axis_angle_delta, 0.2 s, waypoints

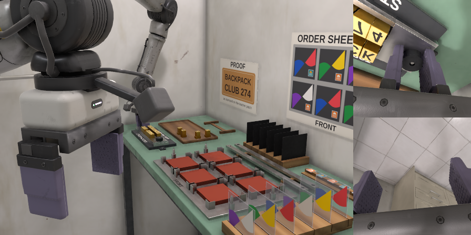R 410 -485 1170, 0 0 -100, 0 -100 0, 94. L -25 545 921, 0 0 -100, -91 41 0, 25. Base. Camera 626 -766 1326, -34 91 -25, 94 35 -2

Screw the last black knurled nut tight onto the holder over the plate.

right position: 0.0 0.0 0.0
left position: 0.0 0.0 0.0; rotation: 0.00 0.00 -1.00 10.5; gripper: 0.0
